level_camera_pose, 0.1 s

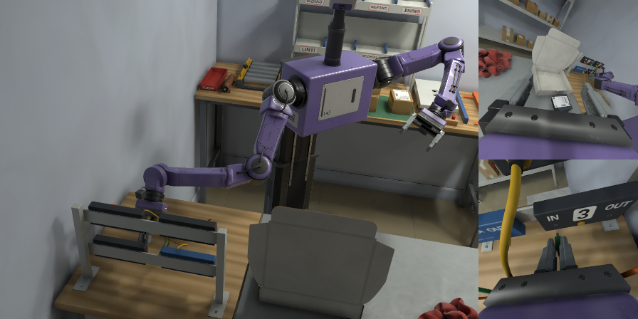R -257 1105 1250, -14 71 -69, -98 1 20, 13. L 634 825 1483, -63 25 -73, -77 -32 55, 94. Base. Camera 1222, 2 53 85, 100 -4 0
R436776562486571431402501520013 L659706621437525427423468555094 B500500500

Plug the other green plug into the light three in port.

R435777560486571431402500520000
